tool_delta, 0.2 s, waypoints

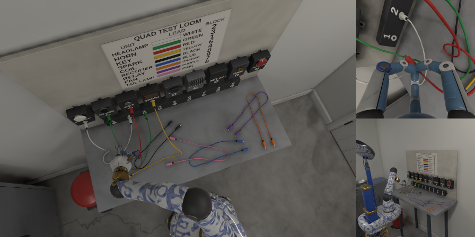R -268 1127 214, -19 70 69, 20 71 -67, 0, tips 0 -6 130, 8 4 134, -9 3 134. Base. Camera 1225, 0 95 32, 100 0 0

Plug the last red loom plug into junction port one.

R498492537500499500513t500514489i475487475m525488475 B500500500
